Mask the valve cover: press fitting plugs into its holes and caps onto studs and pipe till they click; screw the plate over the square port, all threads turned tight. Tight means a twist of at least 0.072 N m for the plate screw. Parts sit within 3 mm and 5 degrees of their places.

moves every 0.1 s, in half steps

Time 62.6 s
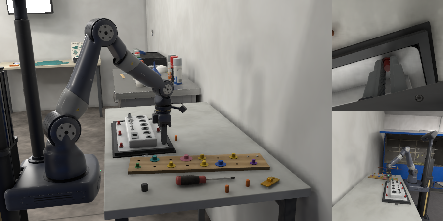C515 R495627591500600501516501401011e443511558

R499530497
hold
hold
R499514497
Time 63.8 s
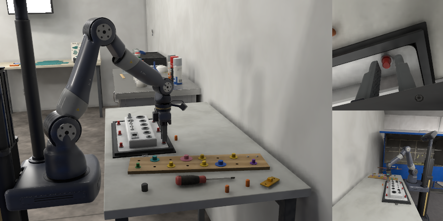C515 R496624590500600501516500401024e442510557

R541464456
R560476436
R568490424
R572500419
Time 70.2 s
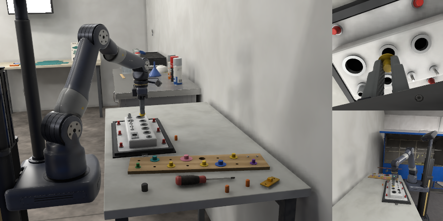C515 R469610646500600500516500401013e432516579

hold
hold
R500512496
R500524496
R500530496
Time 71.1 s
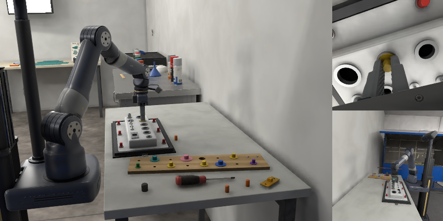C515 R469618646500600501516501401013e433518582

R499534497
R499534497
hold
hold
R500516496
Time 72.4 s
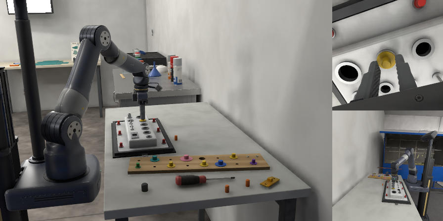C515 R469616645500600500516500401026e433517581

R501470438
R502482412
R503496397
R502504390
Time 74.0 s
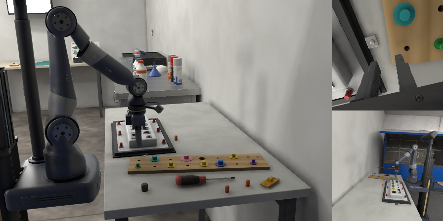C515 R472618556500600501516501401026e414501538

R505508393
R505512402
R503516415
R503518444
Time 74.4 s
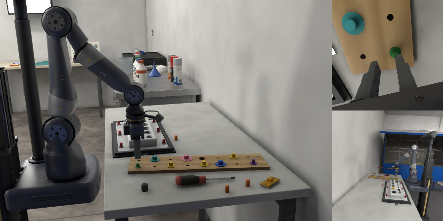C515 R472621536500600501516501401026e415501536

R502520472
R501514489
R502504496
hold
hold
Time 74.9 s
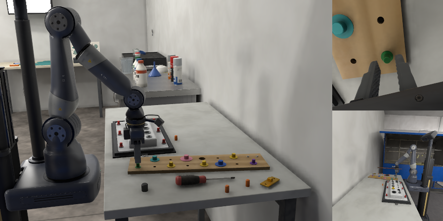C515 R472624534500600500516500401026e417501535

hold
hold
R500500500
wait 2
R500512500
R500522500
R500524500
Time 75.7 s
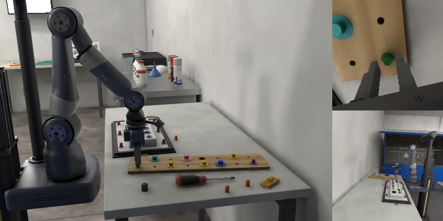C515 R473626534500600500516500401026e420502535

R500522500
R500514500
hold
hold
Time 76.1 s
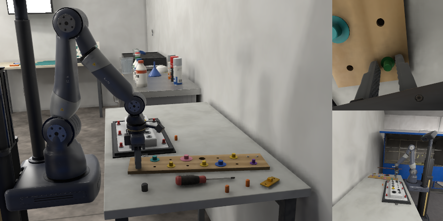C515 R473629534500600500516500401026e423502535

R500500500500500500474
hold
hold
hold
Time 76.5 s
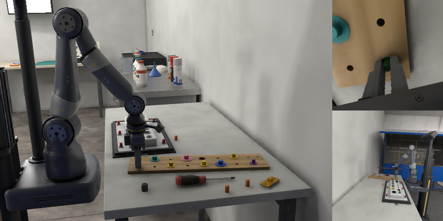C515 R473629534500600500516500401011e424502535

hold
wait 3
R498488499
R499476502
R503458512
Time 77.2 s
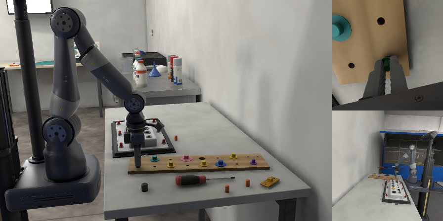C515 R472628534500600500516500401010e421502535

R505446527
R507448554
R511460579
R513470593
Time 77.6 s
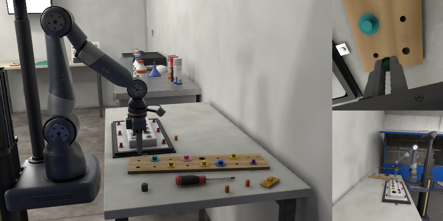C515 R474617543500600499516499401010e413501536

R514476595
R516480596
R516480596
R515480598
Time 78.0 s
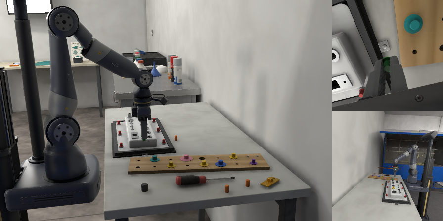C515 R477611566500600499516499401010e416501540

R512482595
R512488586
R511494574
R508504548
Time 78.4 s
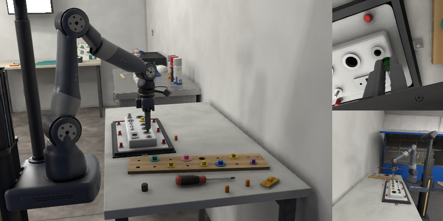C515 R479609583500600500516500401010e422503546

R505512522
R502510505
hold
hold
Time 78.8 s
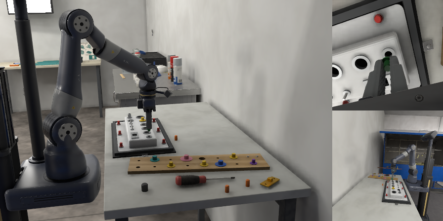C515 R480610588500600500516500401010e424503548

hold
hold
R499510497
R499522497
R499530497
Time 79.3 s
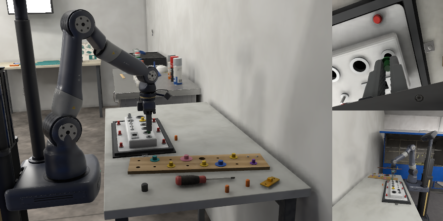C515 R480613588500600500516500401010e425504549

R499530497
R499530497
R498528499
R498524499
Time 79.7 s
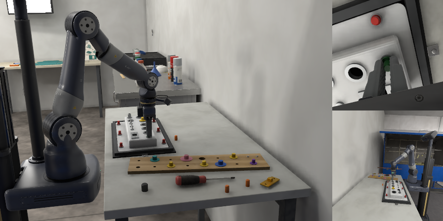C515 R480618588500600500516500401010e428505551

R499528497
R499530497
hold
hold
R499514497
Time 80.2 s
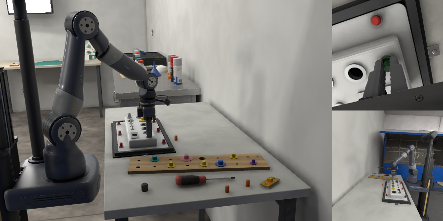C515 R480619588501600501516501401010e429505551

R499502497499500502514
R499500497
hold
hold
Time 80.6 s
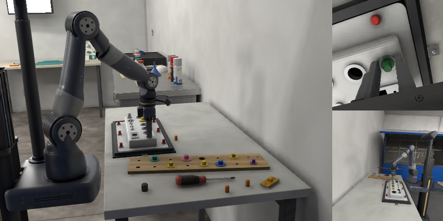C515 R480619588500600500516500401024e429505551

R501496498
R500486500
R502478496
R509472478
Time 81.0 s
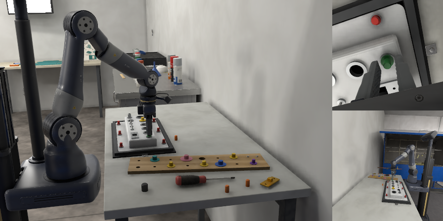C515 R480616587500600500516500401024e427504550

R518472453
R527484431
R534502416
R538512407
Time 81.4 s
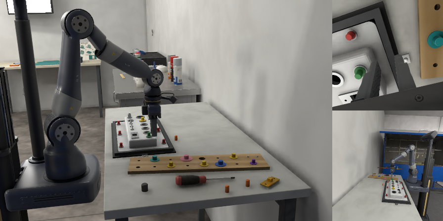C515 R486613575500600501516501401024e426503545

R539516405
R538516407
R537516409
R537516409
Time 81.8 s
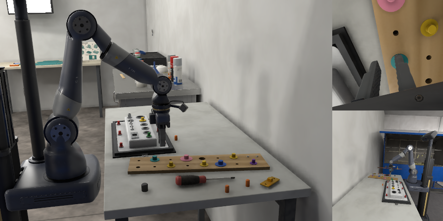C515 R495617552500600501516501401024e431504541

R537518409
R535518419
R528522432
R518522458
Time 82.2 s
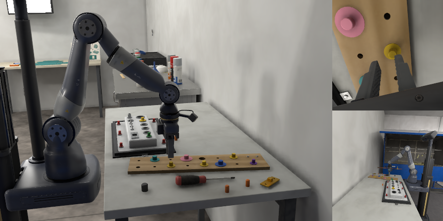C515 R502621537500600500516500401024e439507536

R507520481
R501512494
hold
hold
hold
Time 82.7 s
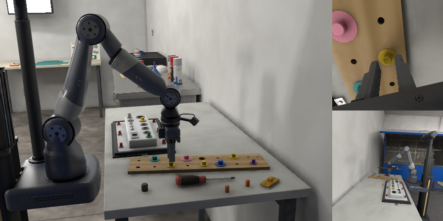C515 R503624535500600500516500401024e441508535

hold
hold
R498498499
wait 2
R498500499
hold
R498506499
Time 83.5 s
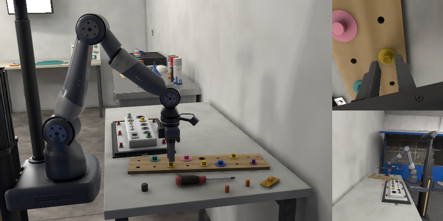C515 R502624535500600500516500401024e441507535

R500516500
R500524500
R498526499
R498520499
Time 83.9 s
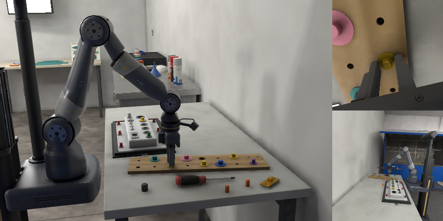C515 R502629535500600500516500401024e444509535

R498510499
hold
hold
R500500500500500500476
hold
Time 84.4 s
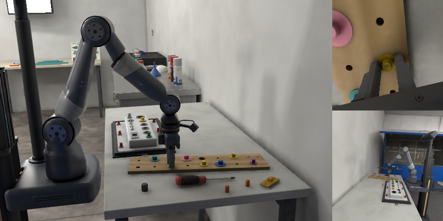C515 R502629535500600500516500401023e445509535

hold
hold
hold
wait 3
R498486499
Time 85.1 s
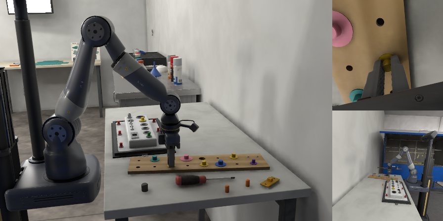C515 R503629535500600500516500401013e445509535

R496472503
R493452519
R488442539
R478450565
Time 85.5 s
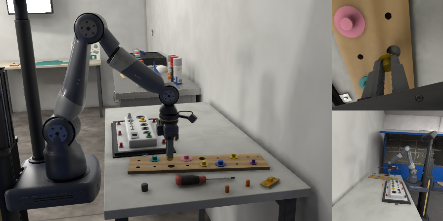C515 R501622538500600500516500401013e438506537

R469466587
R464476598
R462478602
R465480601
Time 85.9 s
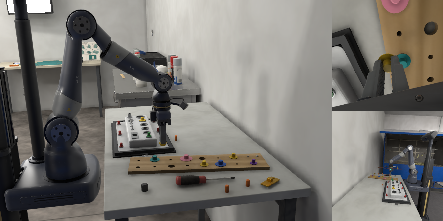C515 R494614560500600499516499401013e430504542

R465482601
R465482601
R464482603
R465486601
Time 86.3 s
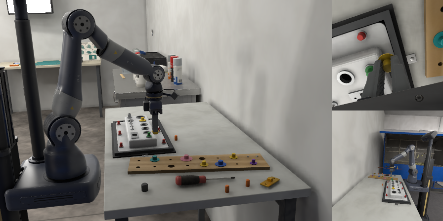C515 R486610582500600500516499401013e426504547

R465490601
R464490603
R465490601
R468496594
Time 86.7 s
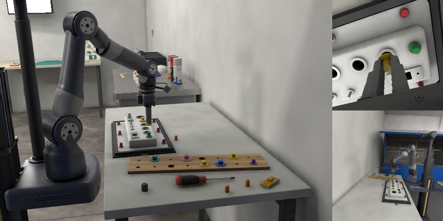C515 R478608604500600500516500401013e427505554

R472502582
R481510553
R491516524
R497510505
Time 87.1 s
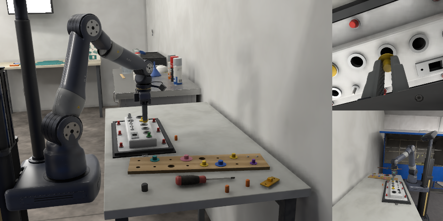C515 R474610616500600500516500401013e428507561

R500504500
hold
hold
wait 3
R500498496
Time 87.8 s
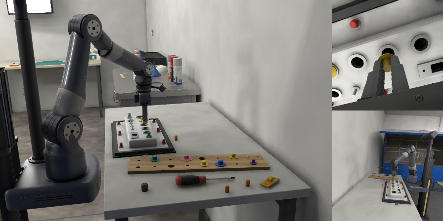C515 R474610616500600500516500401013e429507561

hold
hold
hold
R501510498
